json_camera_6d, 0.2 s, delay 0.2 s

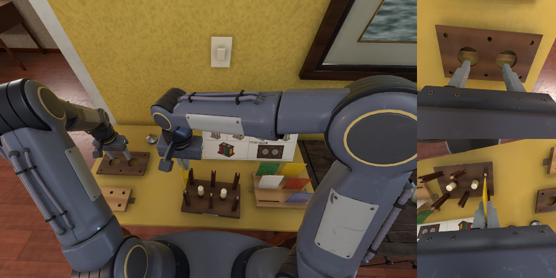R -72 79 544, 1 62 78, -99 -8 7, 2. L -380 75 779, 0 62 78, -100 -3 3, 60. Base. Camera 1528, 0 -62 -78
{"right": {"position": [-0.072, 0.079, 0.544], "rotation": [-0.112, 0.777, -0.620, -0.994, -0.084, 0.074], "gripper": 0.002}, "left": {"position": [-0.380, 0.075, 0.779], "rotation": [-0.041, 0.783, -0.621, -0.999, -0.032, 0.026], "gripper": 0.060}, "base": [0.000, 0.000, 0.000]}

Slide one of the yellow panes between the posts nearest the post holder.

{"right": {"position": [-0.072, 0.092, 0.564], "rotation": [-0.112, 0.777, -0.620, -0.994, -0.084, 0.074], "gripper": 0.000}, "left": {"position": [-0.380, 0.075, 0.779], "rotation": [-0.041, 0.782, -0.622, -0.999, -0.032, 0.026], "gripper": 0.060}, "base": [0.000, 0.000, 0.000]}
